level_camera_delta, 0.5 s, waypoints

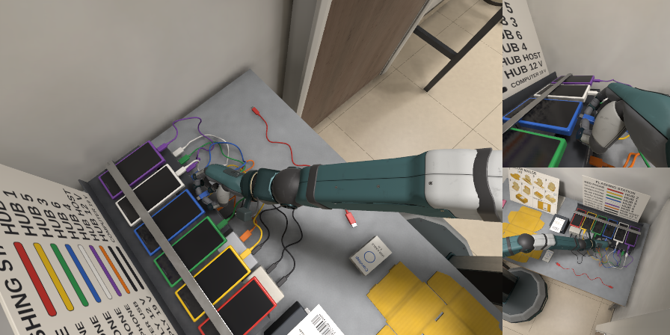R -150 608 123, -63 67 -39, -57 -6 82, 1, tips 17 35 106, 18 58 109, 7 44 64. Base. Camera 719, -5 95 31, 100 5 0

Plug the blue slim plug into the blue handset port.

R511499509498503498499t500505497i501495498m500501499 B500500500
